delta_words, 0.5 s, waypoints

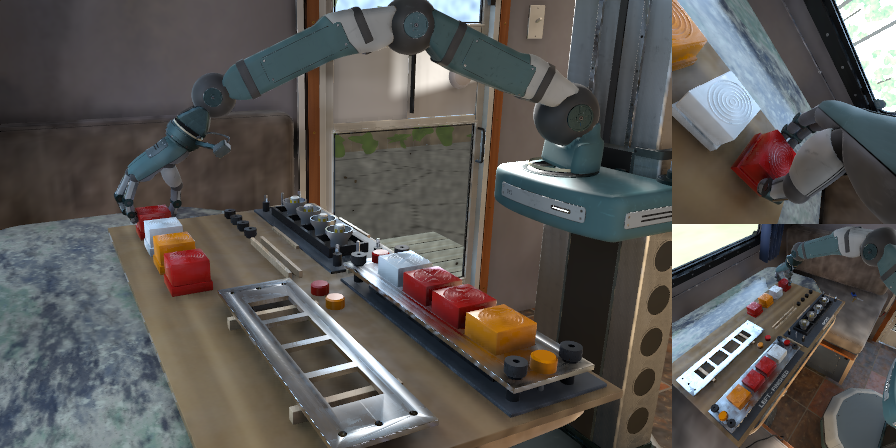R -327 310 1061, -11 97 22, -90 0 -43, 51, tips 15 14 124, 24 79 125, 6 79 125. Base. Camera 681, 0 30 95, 100 0 0

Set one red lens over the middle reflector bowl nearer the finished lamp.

R right 6 up 49 near 1 tipaway 0 close 15t500505499i500498500m500498499 B500500500
